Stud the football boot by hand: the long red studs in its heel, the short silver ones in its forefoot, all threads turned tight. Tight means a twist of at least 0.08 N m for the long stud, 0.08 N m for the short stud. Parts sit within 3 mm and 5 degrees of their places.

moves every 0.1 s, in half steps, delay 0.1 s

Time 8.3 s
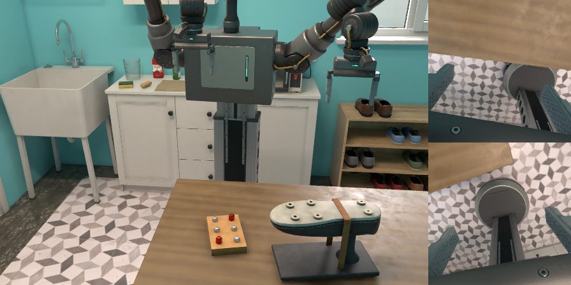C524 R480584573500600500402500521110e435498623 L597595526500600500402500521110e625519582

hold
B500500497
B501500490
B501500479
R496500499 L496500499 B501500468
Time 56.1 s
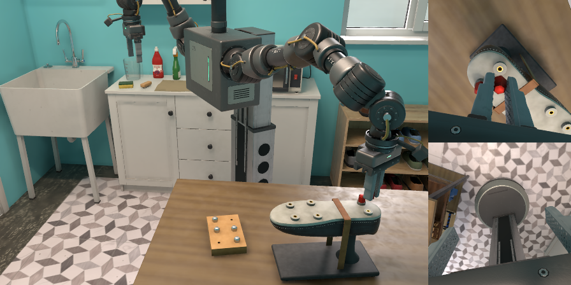C524 R420584629500600500456500590110e431498696 L591628450500600500421500439015e568551513

L501528498502474501500
L498526499501482498500
L498518499
L499512502
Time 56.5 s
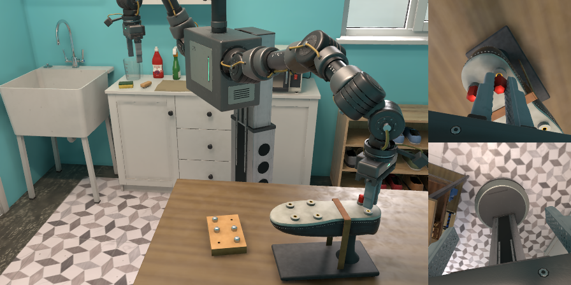C524 R420584629500600500456500590110e431498696 L591634450500600500432500427015e568556511

L501508502
L500506500
L500504500
L500504500
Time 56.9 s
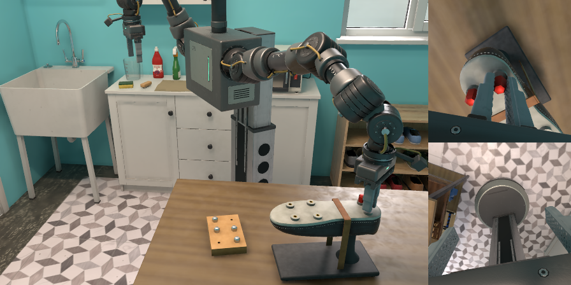C524 R420584629500600500456500590110e431498696 L591636450501600500432501427015e569557511

hold
hold
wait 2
L499502502
hold
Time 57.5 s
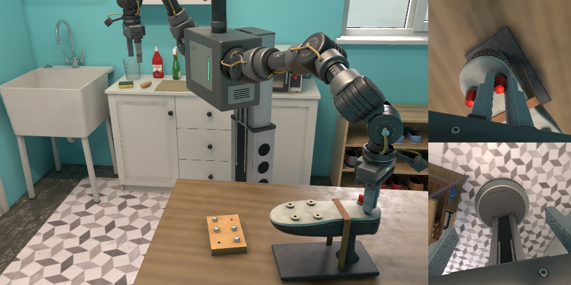C524 R420584629500600500456500590110e431498696 L591636450501600500432500427015e569557511

hold
L500502500500546500500
L500502500499594502500
L500502500500612500500
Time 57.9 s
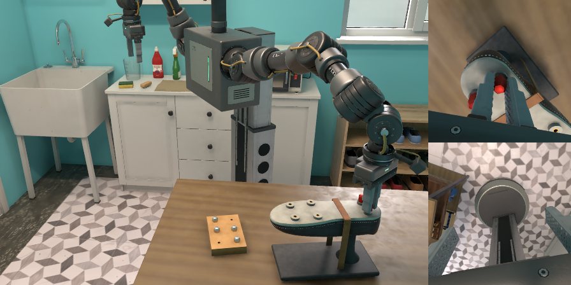C524 R420584629500600500456500590110e431498696 L591636450501600500423500436015e569557512

L499502502500614500500e495468509
L499502502502614501500
L499502502502616501500
L499502502500614500500
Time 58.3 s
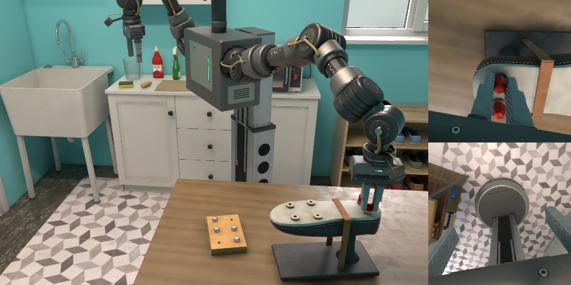C524 R420584629500600500456500590110e431498696 L591636450500600500401500515015e568551513

L499502502500612500500
L499502502501612498500
L499502502501614498500
L499502502500614500500
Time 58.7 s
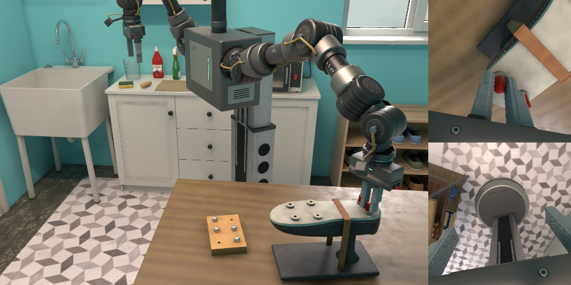C524 R420584629500600500456500590110e431498696 L591637450500600500455500589015e566547514

L499502502500612500500
L502502501500614500500
L502502501500614500500
L502502501500614500500
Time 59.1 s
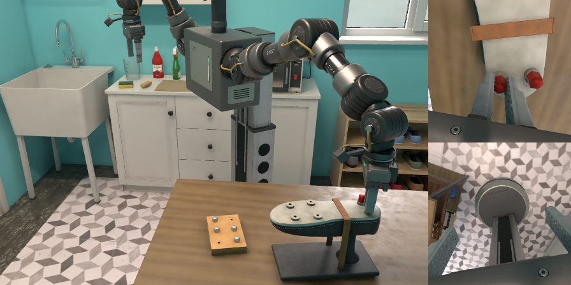C524 R420584629500600500456500590110e431498696 L591637450500600500536500593015e563545513

L502502501500614500500
L502502501500616500500e479510488
L500502500500614500500
L500502500500614500500
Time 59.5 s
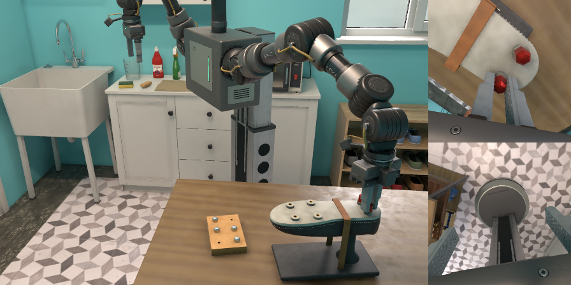C524 R420584629500600500456500590110e431498696 L591637450500600500594500535015e560546511

L500502500500614500500
L500500500500612500500
L500500500500614500500
L500498500500614500500
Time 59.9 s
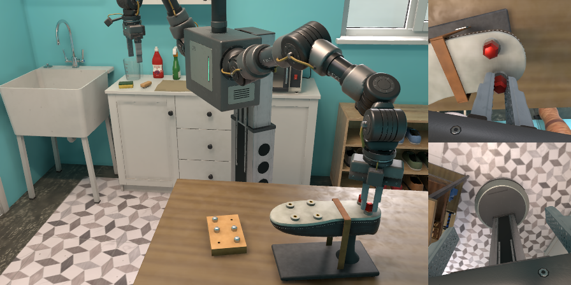C524 R420584629500600500455500590110e431498696 L591637450500600501588500453015e557549509

L500498500500614500500
L500498500500614500500
L500496500500606500500
L500496500500566500500
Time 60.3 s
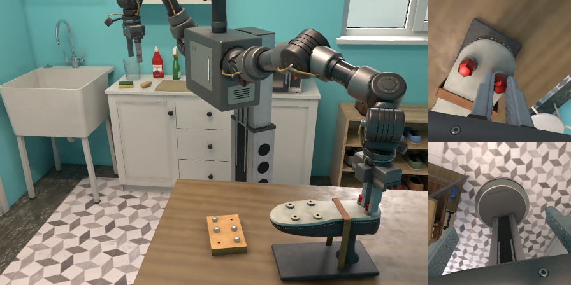C524 R420584629500600500456500590110e431498696 L591637450500600500533500406015e557554507

L500496500500526500500
hold
hold
L498496499500498500510
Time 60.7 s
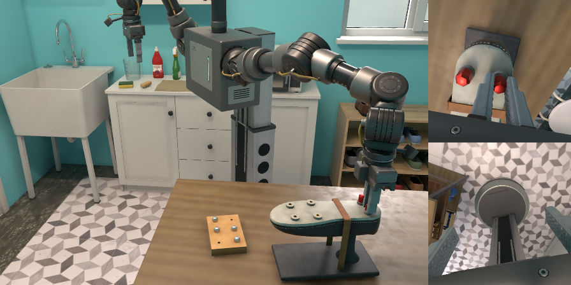C524 R420584629500600500456500590110e431498696 L591637450500600500503500400015e558557506

L498496499500498500509
hold
hold
L501500502500492500500
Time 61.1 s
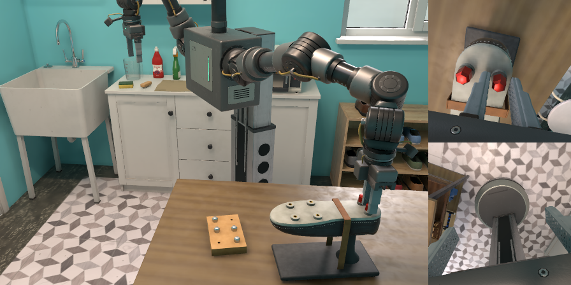C524 R420584629500600500456500590110e431498696 L591636450500600500504500400025e558556507

L499502502500456500500
L500502500500418500500
L499502502500398500500
L499500502500396500500
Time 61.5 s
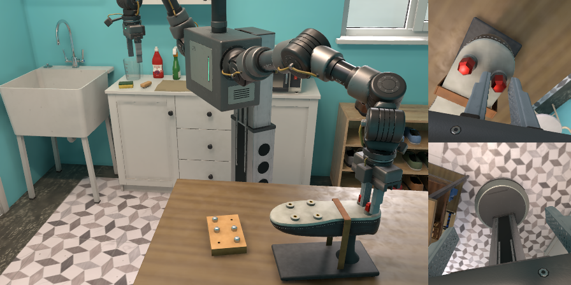C524 R420584629500600500456500590110e431498696 L591636450500600500535500406024e558554507

L499498502500394500500
L500500500500394500500
L500500500501394498500
L500500500499396498500
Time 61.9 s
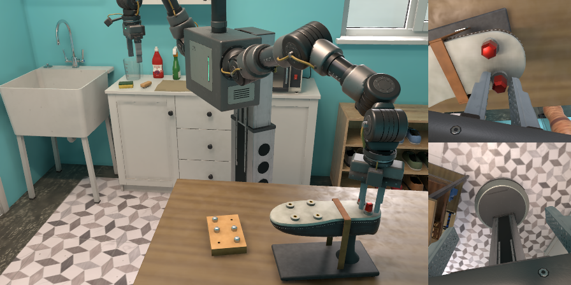C524 R420584629500600500456500590110e431498696 L591637450500600501595501468024e558550509

L499500502499396498500
L500498500500396500500
L500498500500396500500
L500500500500396500500
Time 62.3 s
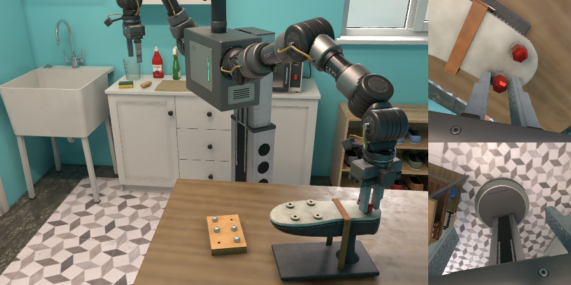C524 R420584629500600500456500590110e431498696 L591637450500600500590500544024e560546511

L500500500501394498500
L500498500501396498500e503498503
L500498500500394500500
L499500502500402500486
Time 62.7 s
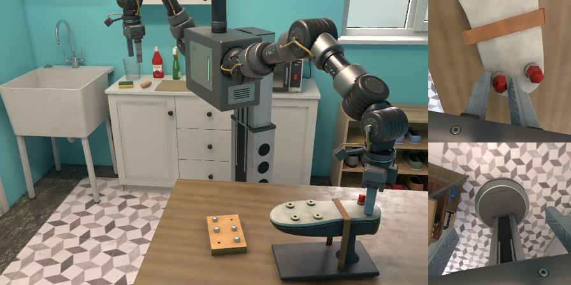C524 R420584629500600500456500590110e431498696 L591637450500600500533500594024e562545513

L499500502500438500500
L500500500500478500500
L500500500
hold
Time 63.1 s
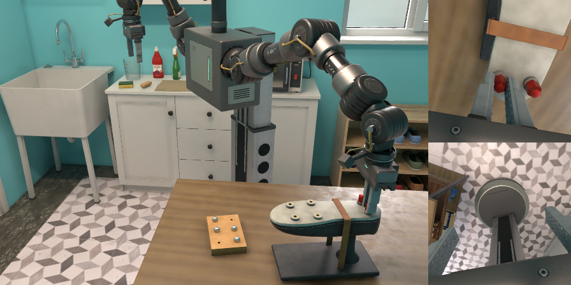C524 R420584629500600500456500590110e431498696 L591637450500600500496500600015e564546513

hold
L500500500500508500500
L500500500500548500500
L500500500500592500500
L500500500500616500500
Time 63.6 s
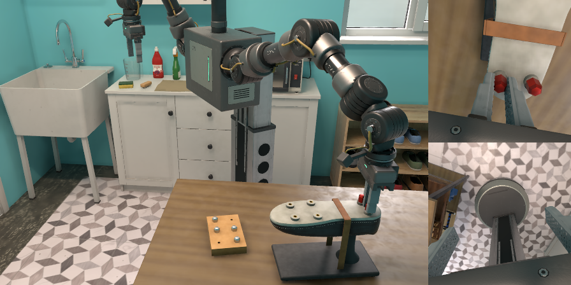C524 R420584629500600500456500590110e431498696 L591637450500600500502500600015e563546513

L500500500500618500500
L500500500500618500500
L500500500500618500500
L500500500500616500500
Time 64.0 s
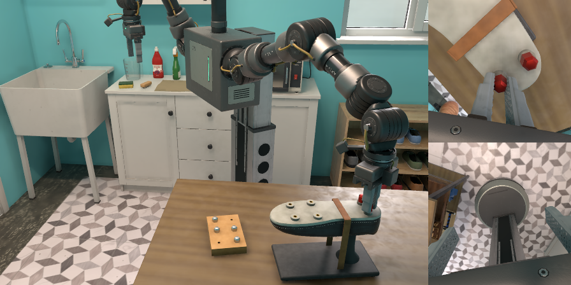C524 R420584629500600500456500590110e431498696 L591637450500600500576500565015e560546512

L500500500500618500500
L500500500500618500500e489520487
L500500500500616500500
L500500500500618500500
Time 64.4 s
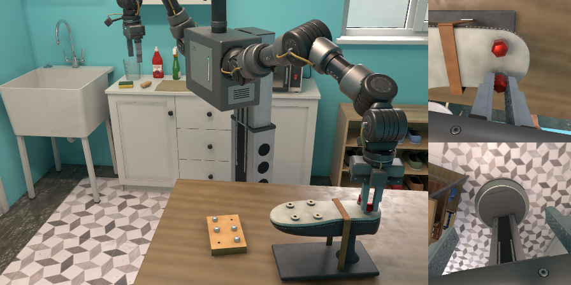C524 R420584629500600500456500590110e431498696 L591637450500600500596500473015e558549509

L500500500500618500500
L500500500500618500500
L500500500500616500500
L500500500500616500500e513540491
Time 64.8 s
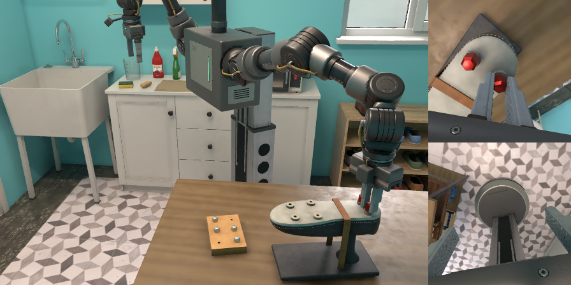C524 R420584629500600500456500590110e431498696 L591637450500600500540500409015e557554507

L500500500500618500500e514534494
L500500500500620500500e509516498
L500500500500620500500e504508499
L500500500500618500500e504502501
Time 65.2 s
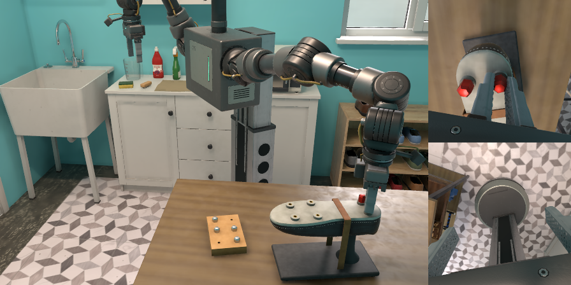C524 R420584629500600500456500590110e431498696 L591637450500600500466500406015e559559506

L500500500502616501500e501496502
L500500500500618500500
L500500500500610500500e504510499
L500500500500568500500
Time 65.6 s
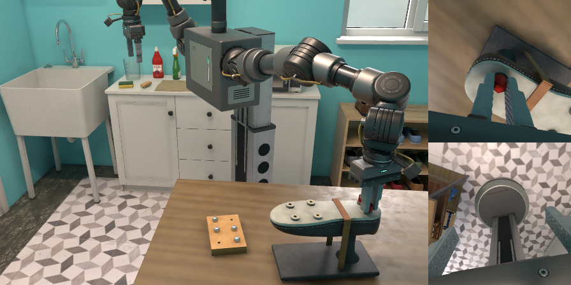C524 R420584629500600500456500590110e431498696 L591637450500600500406500466015e559560506

L500500500500524500500
hold
hold
L500500500500500500510
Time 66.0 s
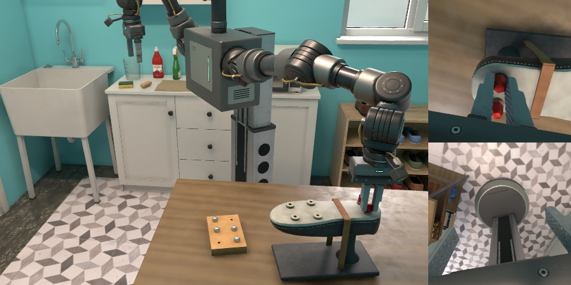C524 R420584629500600500456500590110e431498696 L591637450500600500400500507015e560561506

L500500500500500500509
hold
hold
L499500502500492500500
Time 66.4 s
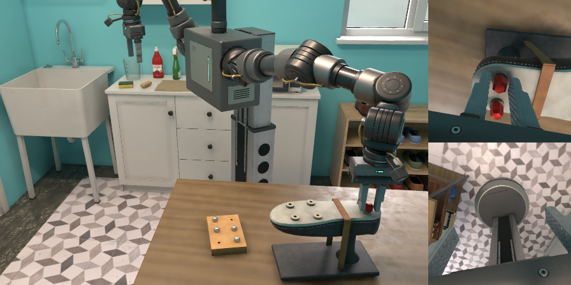C524 R420584629500600500456500590110e431498696 L591637450500600500400500507024e560561506

L499500502500452500500
L500500500500408500500
L500498500500386500500
L500498500500384500500
